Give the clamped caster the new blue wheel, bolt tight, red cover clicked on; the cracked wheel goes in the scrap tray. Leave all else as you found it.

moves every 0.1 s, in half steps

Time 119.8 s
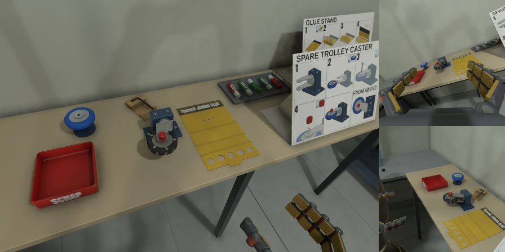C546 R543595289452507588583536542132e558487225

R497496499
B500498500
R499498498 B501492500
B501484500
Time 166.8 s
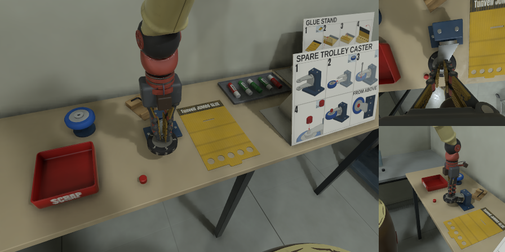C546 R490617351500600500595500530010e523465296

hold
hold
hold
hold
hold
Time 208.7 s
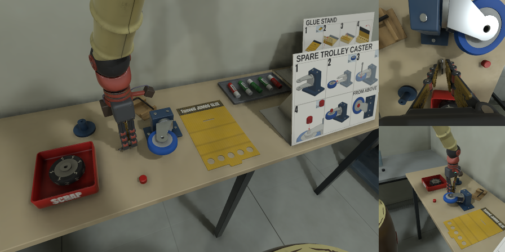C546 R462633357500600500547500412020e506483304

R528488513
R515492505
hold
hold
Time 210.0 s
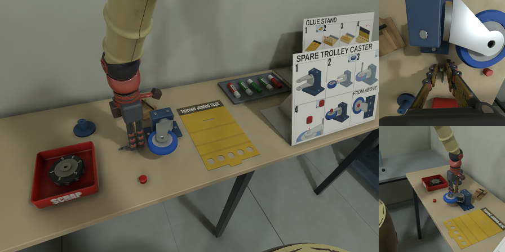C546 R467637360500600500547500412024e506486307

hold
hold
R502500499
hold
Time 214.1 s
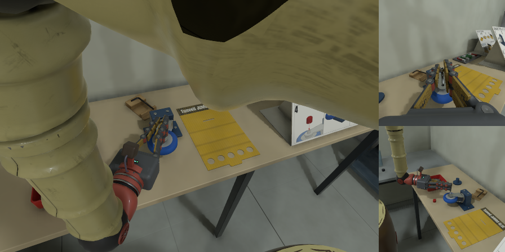C546 R489605349526507596597500474011e483497275

R503506503
hold
hold
hold
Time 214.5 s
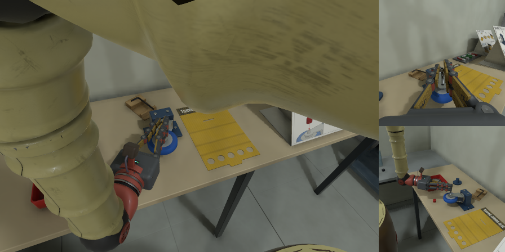C546 R489607349526507596597500474011e483498276

hold
hold
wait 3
R503502497
R503508497
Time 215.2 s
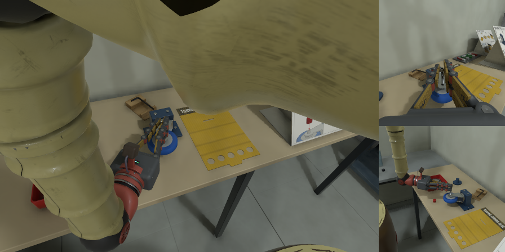C546 R489607349526507596597500474011e483498276

R502512499
R502510499
hold
hold
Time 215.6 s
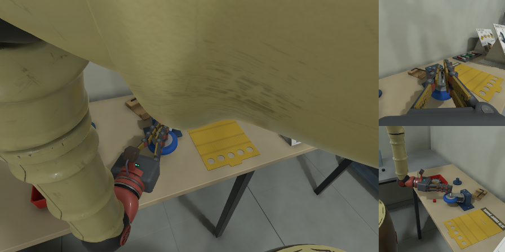C546 R489609349526507596597500474011e482501277

hold
R502504499
R502512499
R502516499
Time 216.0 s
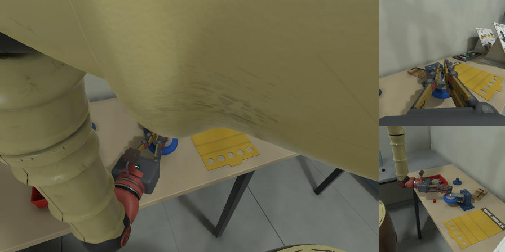C546 R489611349526507596597500474011e481502277

R502516499
R503514497
R503512497
R502506499
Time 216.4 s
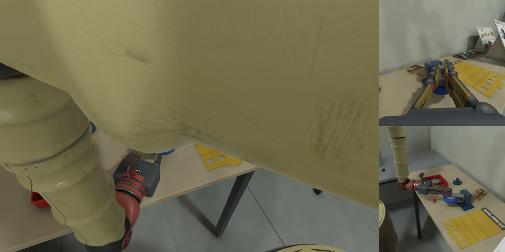C546 R489615349526507596597500474011e480506278

hold
hold
hold
R503496497500500500510
hold
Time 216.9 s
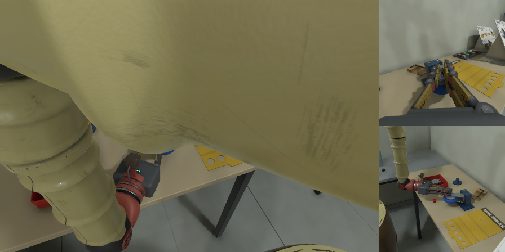C546 R489615349526507596597500474011e479506278

hold
hold
hold
hold
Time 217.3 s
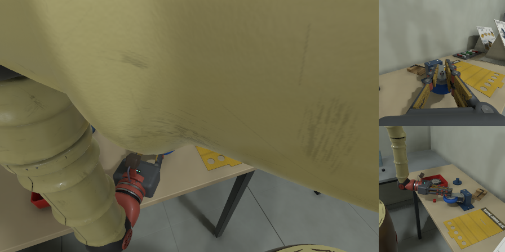C546 R489615349526507596597499474021e479506278

hold
hold
R501494497
R501476491
R499458485497502499504
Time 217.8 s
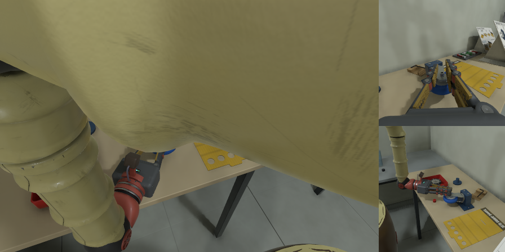C546 R489613348526507596597499474021e480505277

R500454487484516487500
R504462492471532472500
R503476501459538468500
R504488505452536473500
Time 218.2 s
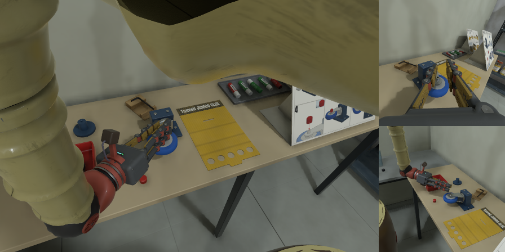C546 R489606347547521586588476458026e482493274

R507492506449532482500
R508492504447528490500
R506490504443524495500
R504492505442518500500
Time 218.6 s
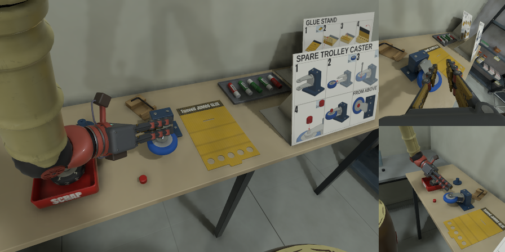C546 R490605348563545563577453457025e487482278

R504492505441512507500
R505494502443508512500
R504490505443504519500
R504490505444500522500
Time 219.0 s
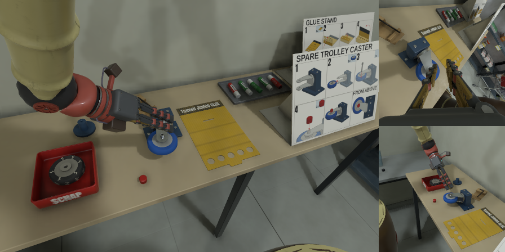C546 R490605349560571536580446474025e497473283

R502490506448494527500
R502492506450488533500
R502490506454484538500
R502490506459482540500
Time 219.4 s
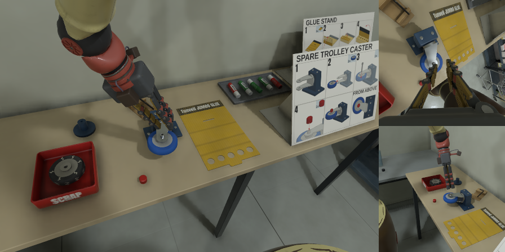C546 R490604350539591513592461497025e510465287

R502490506467478544500
R502492506473474548500
R503502508483472547500
R503518508489476540500
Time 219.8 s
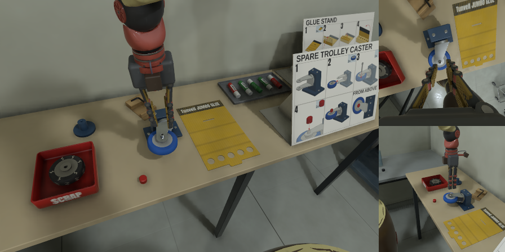C546 R490604352507600501598493519025e523459289

R503530503496484523500
R503530501499494509500
R501518497
hold
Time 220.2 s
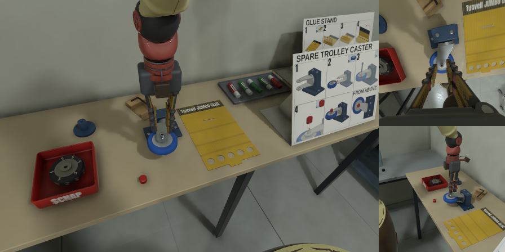C546 R489609353500600500597500523025e525461292

hold
hold
R504498499
hold
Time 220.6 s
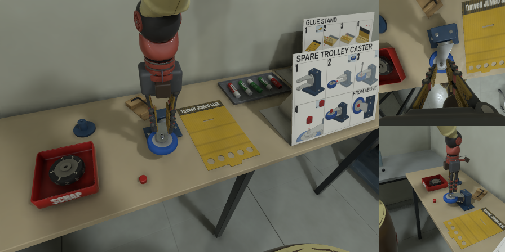C546 R490609352500600500597500523025e525461292

hold
hold
hold
R502514495499490503495
R501532491499482503500
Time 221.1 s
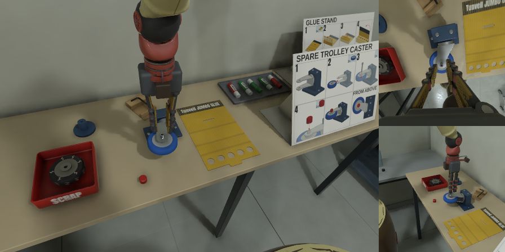C546 R490610352500600500597500525025e525461293

R502538493500484500500
R501528497
R502514499500500500479
hold
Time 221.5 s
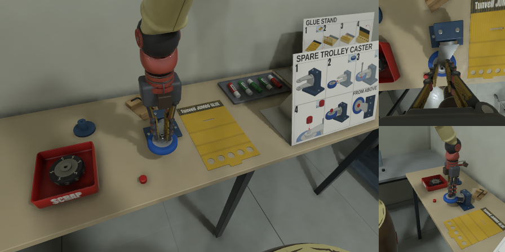C546 R489617352500600500595500532020e523465296

hold
R503496497
hold
hold
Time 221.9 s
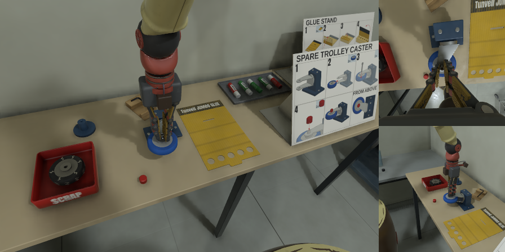C546 R489617352500600499595500531011e523465296

hold
R504498499
hold
hold
